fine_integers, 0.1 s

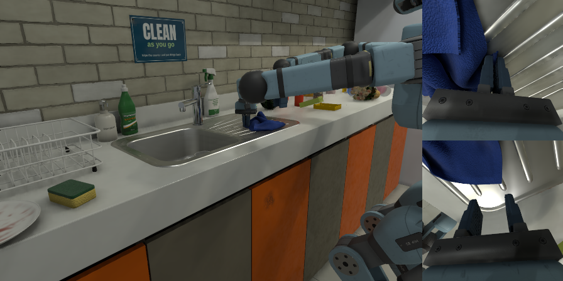R 621 40 1011, 0 0 -100, 93 -37 0, 39. L 686 213 939, 0 0 -100, 84 55 0, 5. Camera -126 1160 1228, 72 -64 -28, -67 -74 -4
62104,3952,101085,26018,17591,53,3900,68621,21349,93947,14934,27627,-50,454

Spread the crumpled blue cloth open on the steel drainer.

62219,3976,100994,26017,17598,-7,3900,67581,22239,94447,14936,27714,43,508
